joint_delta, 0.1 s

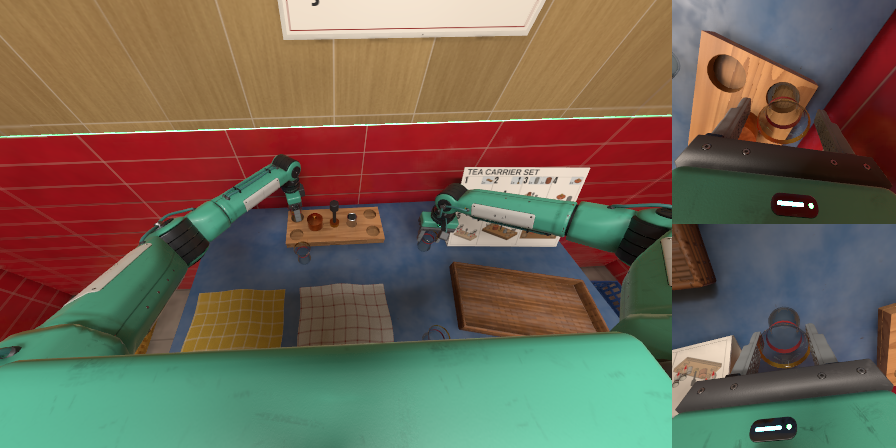R joints 69 55 -99 92 -104 65 -131, 569 -361 67, 0 0 -100, 13 99 0, 55. L joints 58 15 -65 57 56 -85 -38, 718 130 78, 1 0 -100, 96 27 1, 84. Torso joints 829. Base. Camera 131 -5 752, 60 -2 -80, -4 -100 0

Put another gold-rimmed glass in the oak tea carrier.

R501503501506497499503490 L501502501504500497502500 B500500500
